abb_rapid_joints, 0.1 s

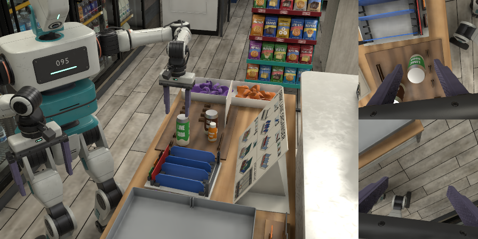R joints 92 41 -74 84 -90 107 -136, 518 -245 237, 0 0 -100, 0 -100 0, 128. L joints 94 72 -85 117 95 -97 -11, 389 333 184, 0 0 -100, -83 -56 0, 68. Torso joints 328. Base. Camera 1419 -470 968, -67 52 -53, 62 78 -1
T_ROB_R: MoveAbsJ [92.1,40.8,-74.2,84.3,-90.1,107.2,-136.3], vmax, fine, tool0;
T_ROB_R: g_MoveTo 128.0;
T_ROB_L: MoveAbsJ [94.0,72.0,-84.9,116.6,95.4,-97.3,-10.6], vmax, fine, tool0;
T_ROB_L: g_MoveTo 68.5;
Set_torso [327.9];
Set_base [0.0,0.0,0.0];

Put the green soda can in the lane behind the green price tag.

T_ROB_R: MoveAbsJ [92.1,40.7,-74.2,84.2,-90.1,107.2,-136.3], vmax, fine, tool0;
T_ROB_L: MoveAbsJ [93.9,77.6,-84.0,116.9,95.3,-98.9,-15.8], vmax, fine, tool0;
T_ROB_L: g_MoveTo 72.5;
Set_base [0.0,-0.1,0.0];
